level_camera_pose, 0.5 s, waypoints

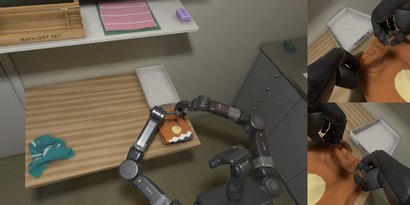R 262 1183 878, -9 99 -11, -61 3 79, 1, tips 16 43 121, 21 59 124, 4 60 124, -12 58 121, -28 60 109. L 148 1183 835, 14 99 -3, 6 -4 -100, 0, tips 16 -42 122, 20 -58 125, 4 -57 124, -12 -56 122, -28 -58 109. Base. Camera 1244, 7 77 63, 100 -9 0
R566796470491599489439503579001t500500500i500500500m500500500r500500500l500500500 L537796459514599497506496400000t500500500i500500500m500500500r500500500l500500500 B500500500

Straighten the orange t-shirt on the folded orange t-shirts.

R566796470491599489439503579000t500506498i500494498m500497499r500497500l500499500 L537796459514599497507496400000t500491498i500508497m500503499r500504500l501504500
